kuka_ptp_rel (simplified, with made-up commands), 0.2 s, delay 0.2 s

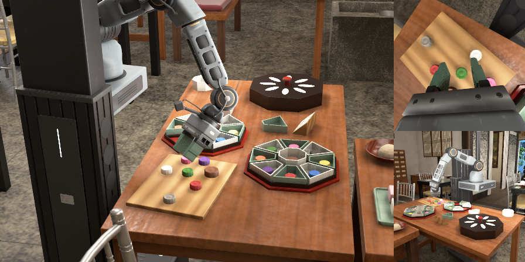R joints 104 58 95 -48 60 -28, -160 -370 86, -55 44 -71, 63 78 0, 45. Torso joints 545. Base. Camera -1519 -919 834, 85 32 -42, 34 -94 -2

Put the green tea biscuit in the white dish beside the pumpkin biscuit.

PTP_REL {A1 0.05, A2 0.09, A3 -0.06, A4 -0.05, A5 -0.04, A6 0.01}
